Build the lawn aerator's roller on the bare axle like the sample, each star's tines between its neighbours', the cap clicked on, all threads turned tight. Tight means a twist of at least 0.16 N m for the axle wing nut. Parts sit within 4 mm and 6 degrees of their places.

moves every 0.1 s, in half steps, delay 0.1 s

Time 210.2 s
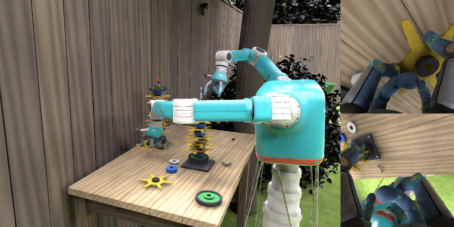C512 R566561632480595477598521504032t500437623i488500603m500482579r439500623e633510686 L484616577490598518405485526023t500554623i489500603m500517578r448500625e518554501

R579494573504524498500 L503472499
R583496566502524497500 L502472501
R588500562502526497500 L500472500
R590502556502526497500 L501472498
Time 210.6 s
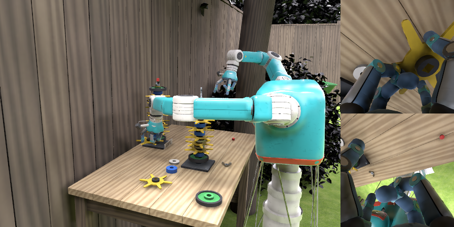C512 R583560648478596483597520485032t500437623i488500603m500482579r439500623e657516690 L484611577490598518405486526023t500554623i489500603m500517578r448500625e517551501

R593502551502524497500 L501472498
R594502550502524497500 L500472500
R593502551502524497500e601556469 L501472498
R587502547502522497500e586556467 L501474498
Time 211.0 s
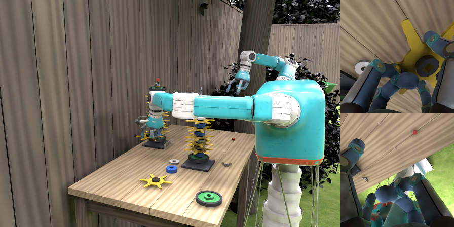C512 R604561660477597488593518467032t500437623i488500603m500482579r439500623e681526686 L484606577490598518405485526023t500554623i489500603m500517578r448500625e517549501

R554500527501514498500 L502484501
hold
R500498500
R500498500
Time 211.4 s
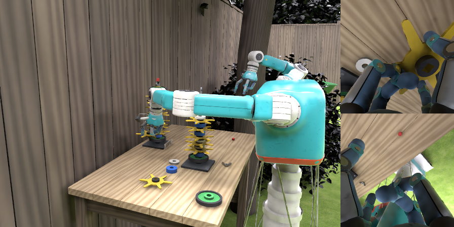C512 R613562665477597491590518459032t500437623i488500603m500482579r439500623e693534681 L484603577490598518405486526023t500554623i489500603m500517578r448500625e517547501

B500500501
B500500508
L501496498 B500500522
L501496496 B499500539
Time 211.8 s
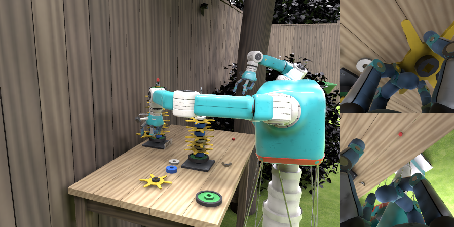C512 R612562666477597491590517461032t500437623i488500603m500482579r439500623e693534682 L483603576490598518404486525023t500554623i489500603m500517578r448500625e518547500

R499498497 B499501552
B499503561
R496498499 L498498499 B499504567
B499506569
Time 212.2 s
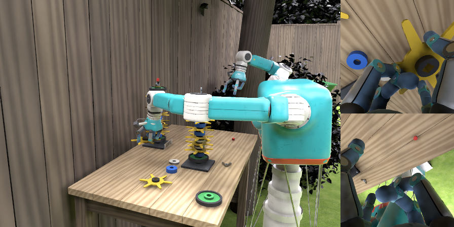C512 R594562661479597487595517476032t500437623i488500603m500482579r439500623e674534690 L482603552487598516401485509023t500554623i489500603m500517578r448500625e527547485

L501496498 B499509566
B499511559
B499513549
L501496503 B500515537
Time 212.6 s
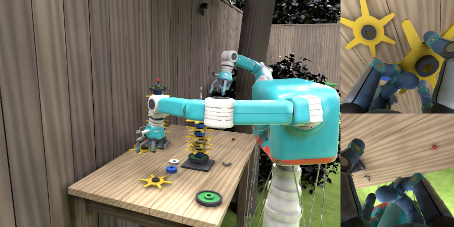C512 R575562654482597484598517494032t500437623i488500603m500482579r439500623e646534696 L485603525484598514401485491023t500554623i489500603m500517578r448500625e542547467

B501516524
R503498499
R506498502500500500500 L503494502
L503494502
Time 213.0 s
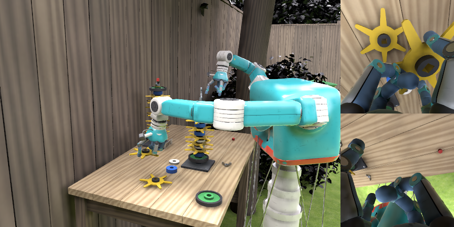C512 R570562651483597483599517499032t500437623i488500603m500482579r439500623e637534698 L487604518484598513402486486023t500554623i489500603m500517578r448500625e549547461

hold
hold
R483496479500484500500 L512470508500504500500 B500500500
R465494459499468502500 L522444517500510500500
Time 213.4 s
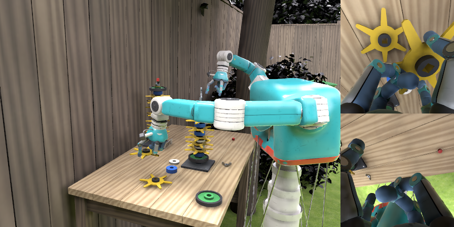C512 R570562650483597482599517500032t500437623i488500603m500482579r439500623e637534698 L488603518484598513402486486023t500554623i489500603m500517578r448500625e549547461

R459494450499464502500 L526430518499510502500
R458494452497464501500 L525436524500512500500
R458494452497464501500 L523436523500512500500
R461494451496464502500 L526434522500512500500
